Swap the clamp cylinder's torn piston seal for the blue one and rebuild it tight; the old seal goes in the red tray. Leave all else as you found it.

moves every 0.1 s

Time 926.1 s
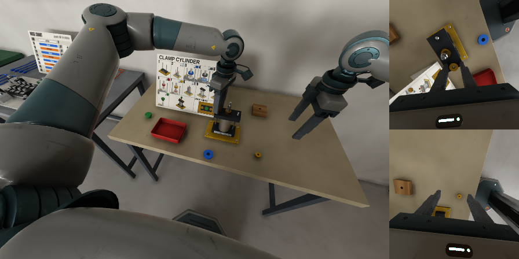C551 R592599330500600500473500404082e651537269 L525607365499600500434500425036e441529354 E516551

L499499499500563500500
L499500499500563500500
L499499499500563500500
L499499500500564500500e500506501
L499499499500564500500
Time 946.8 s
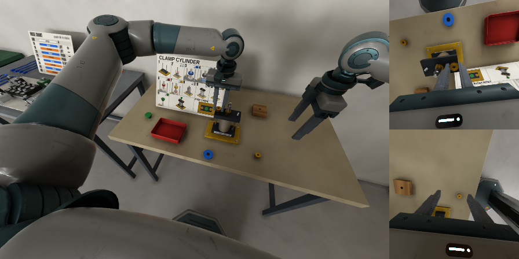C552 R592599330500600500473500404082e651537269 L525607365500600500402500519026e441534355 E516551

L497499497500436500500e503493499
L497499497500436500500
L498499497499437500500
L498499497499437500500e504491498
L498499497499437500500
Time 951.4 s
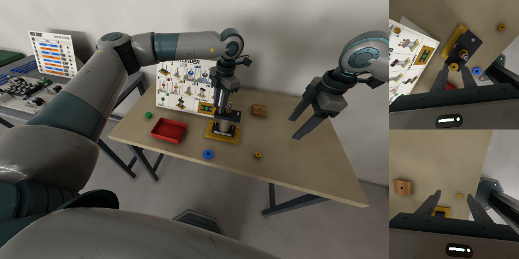C551 R592599330500600500473500404082e651537269 L525606365500600500542500409036e440543356 E516551

hold
hold
hold
L499499499500500500465
hold
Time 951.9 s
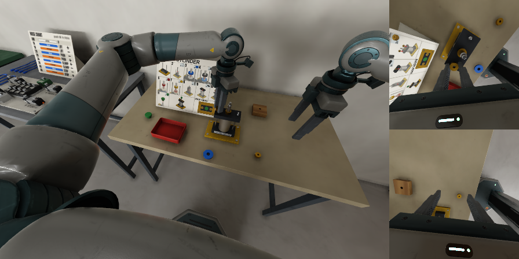C552 R592599330500600500473500404082e651537269 L525606365500600500537500407026e441543356 E516551

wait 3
L499498499
L499497499500496500500
L499497499500478500500e502496500
L499497499500458500500
L499497499500444500500
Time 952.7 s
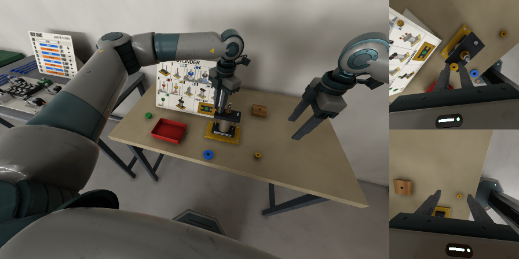C552 R592600330500600500473500404082e651537269 L525607365500600500564500423026e441543356 E516551

L499497499500439500500
L499497499500437500500
L499497499501437500500e500493499
L498497500501437500500
L498497500500437500500
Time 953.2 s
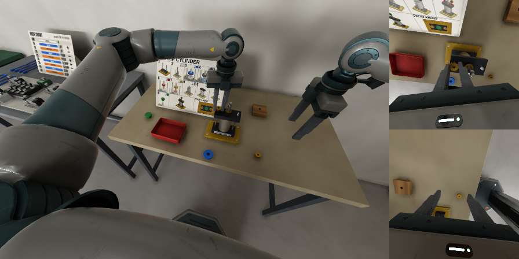C552 R592599330500600500473500404082e651537269 L525606365500600500600500499026e440540356 E516551

L498497500500437500500
L498497500500437500500
L498497500500438500500
L498497499500438500500
L497497499500437500500e501491499
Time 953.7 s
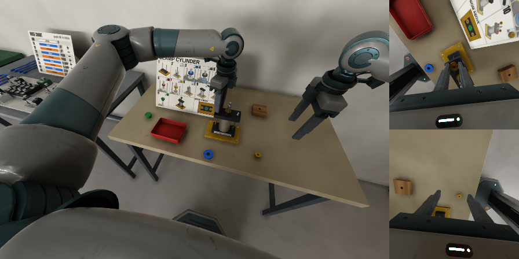C552 R592599330500600500473500404082e651537269 L526606365501600500549500587026e440539356 E516551

L497497499500437501500
L497497499500437501500
L497497499500438501500
L497497499500437501500
L497497499500437501500
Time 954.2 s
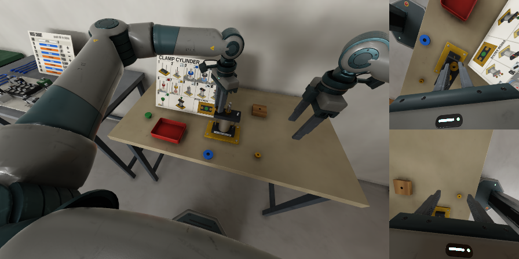C552 R592599330500600500473500404082e651537269 L525606365500600500465500594026e440536355 E516551

L497497498500437500500
L497497498500438500500
L497497498500438500500
L497499498500441501500e505493499
L498499498500459501500
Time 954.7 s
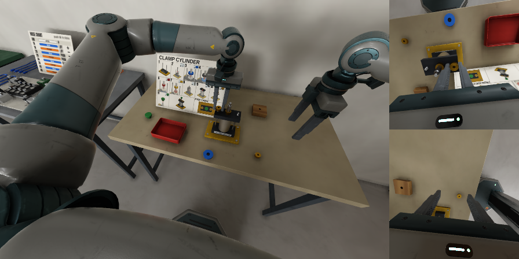C552 R592599330500600500473500404082e651537269 L525606365500600500402500518026e440533355 E516551

L498499498500479501500
hold
hold
hold
L497487498
R497499500 L494477498499502500500
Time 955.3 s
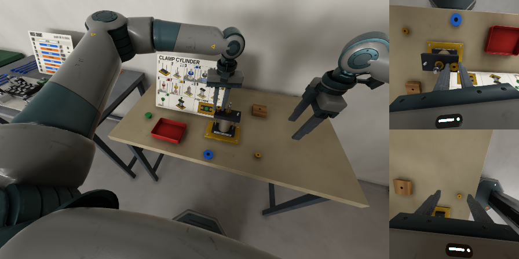C552 R592599330500600500473500404082e651537269 L525606365500600501400500507026e441531355 E516551

R486499506 L485476498499504500500
R473498513 L474486499500506500500
R458499522 L460501500500509500500
R449499529e466494548 L449513502500512500500
R443499532 L441520501499514500500
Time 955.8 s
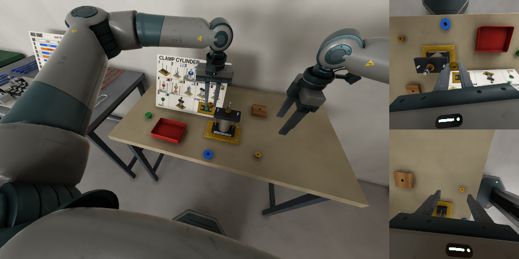C551 R583599336500600500473500404082e643536281 L515600365500600501401499515026e428530354 E516551

R442498532 L439522500499515500500e443515492
R442498531 L438521499500515500500
R443499531 L439522498500515500500
R443499531 L439522499500515500500
R443499531 L439523499500515501500
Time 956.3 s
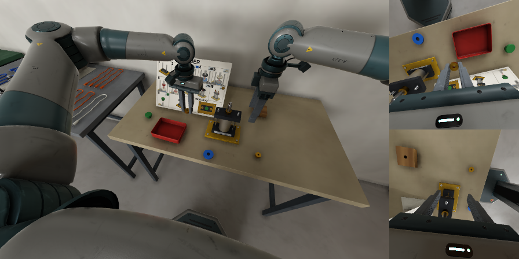C552 R558599350500600499473499404082e624534302 L489610365500600500407500537026e403537348 E516551

R448500528 L439522500500515501500
R455501524e456499528 L440522499500515501500e451514476
R469504516501500500500 L440522499500515500500e452514473
R482508509 L440521499500515500500e453512470
R493520503 L440522499500514500500
